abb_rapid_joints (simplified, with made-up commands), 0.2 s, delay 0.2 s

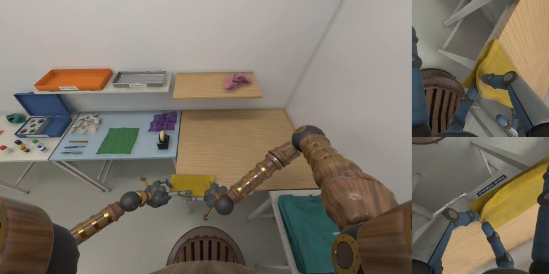R joints 25 68 -145 125 8 -78 119, 401 -42 819, 46 11 -88, 86 21 47, 15, tips 0 -17 179, 145 0 158, 0 17 179, -146 0 157. L joints 107 56 -147 124 -154 38 41, 413 211 817, 44 -41 -80, 88 2 47, 15, tips 0 18 179, 143 0 160, 0 -17 179, -143 0 159. Torso joints 492. Base. Head 0 52. Camera 109 2 1730, 61 0 -79, 0 -100 0
T_ROB_R: MoveAbsJ [25.0,67.6,-145.2,124.6,8.5,-77.9,119.0], v10, fine, tool0;
T_ROB_R: g_MoveTo 15.0;
T_ROB_R: Set_thumb [0.0,-17.3,178.6];
T_ROB_R: Set_index [145.3,0.0,158.3];
T_ROB_R: Set_middle [-0.2,17.3,178.6];
T_ROB_R: Set_ring [-145.9,0.0,157.2];
T_ROB_L: MoveAbsJ [106.8,56.2,-146.8,123.6,-153.9,37.6,41.2], v10, fine, tool0;
T_ROB_L: g_MoveTo 15.4;
T_ROB_L: Set_thumb [0.0,17.7,178.9];
T_ROB_L: Set_index [143.4,-0.1,159.9];
T_ROB_L: Set_middle [0.2,-17.3,178.6];
T_ROB_L: Set_ring [-143.4,0.0,159.4];
Set_torso [492.4];
Set_base [0.0,0.0,0.0];
Set_head [0.0,52.1];

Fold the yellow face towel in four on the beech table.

T_ROB_R: MoveAbsJ [24.9,67.4,-145.2,124.6,8.4,-78.1,119.0], v10, fine, tool0;
T_ROB_R: g_MoveTo 20.9;
T_ROB_R: Set_thumb [0.0,-19.7,178.6];
T_ROB_R: Set_index [145.9,0.0,157.9];
T_ROB_R: Set_middle [-0.2,20.6,178.6];
T_ROB_R: Set_ring [-146.0,0.0,157.1];
T_ROB_L: MoveAbsJ [106.8,56.1,-146.9,123.6,-154.0,37.7,41.2], v10, fine, tool0;
T_ROB_L: g_MoveTo 21.3;
T_ROB_L: Set_thumb [0.0,20.9,179.0];
T_ROB_L: Set_index [145.7,-0.2,157.8];
T_ROB_L: Set_middle [0.2,-19.7,178.6];
T_ROB_L: Set_ring [-145.5,0.0,157.6];
Set_base [0.1,0.0,0.0];
